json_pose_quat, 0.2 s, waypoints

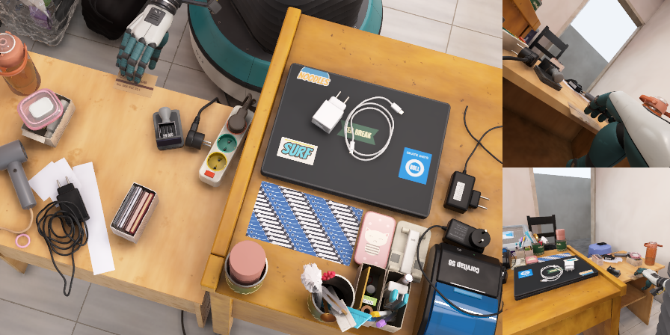R 192 -505 -11, 39 -55 -74, 46 -59 67, 77, tips 15 -1 124, 21 91 125, 4 93 125, -12 92 122, -28 93 108. Camera 923 -698 1447, -27 19 -94, 48 88 4
{"arm": {"position": [0.192, -0.505, -0.011], "rotation": [0.344, 0.884, 0.298, 0.103], "gripper": 0.077, "thumb": [0.015, -0.001, 0.124], "index": [0.021, 0.091, 0.125], "middle": [0.004, 0.093, 0.125], "ring": [-0.012, 0.092, 0.122], "little": [-0.028, 0.093, 0.108]}}

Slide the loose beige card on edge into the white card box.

{"arm": {"position": [0.194, -0.506, -0.010], "rotation": [0.367, 0.881, 0.282, 0.103], "gripper": 0.069, "thumb": [0.015, 0.004, 0.124], "index": [0.021, 0.087, 0.126], "middle": [0.004, 0.088, 0.125], "ring": [-0.012, 0.088, 0.122], "little": [-0.028, 0.090, 0.109]}}
